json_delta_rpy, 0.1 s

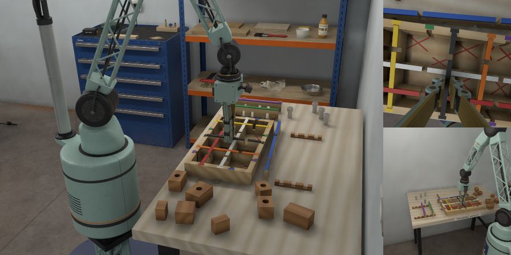R 370 -370 903, 1 0 -100, -90 -43 -1, 11. Base. Camera -787 -1360 1682, 62 65 -44, 71 -71 -4

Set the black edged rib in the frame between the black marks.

{"arm": {"position": {"x": 0.0, "y": -0.1, "z": -1.9}, "grip": 0.00}}
